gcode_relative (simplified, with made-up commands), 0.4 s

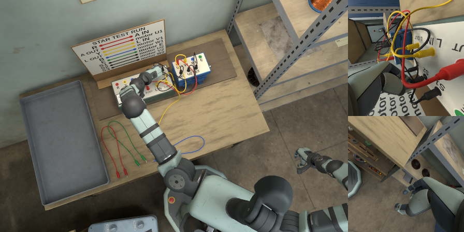R 382 -256 971, -29 -17 -94, 80 49 -34, 17, tips 12 19 104, 13 60 105, 6 36 62, -8 34 55. L 505 560 958, 56 44 -70, -65 76 -3, 0, tips 13 -30 105, 14 -45 106, 6 -37 56, -8 -34 50. Base. Camera 39 218 2268, 21 11 -97, 44 -90 0

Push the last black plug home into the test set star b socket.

T1 G91 G1 X0.0 Y0.0 Z0.0 A0.0 B0.0 C0.0 S16.5
T2 G91 G1 X-0.2 Y-3.2 Z-1.8
T2 M100 (thumb) 0.9 -1.2 -0.9
T2 M100 (index) 1.0 1.8 -0.6
T2 M100 (middle) 0.0 0.0 -1.3
T2 M100 (ring) 0.0 -1.0 -1.6
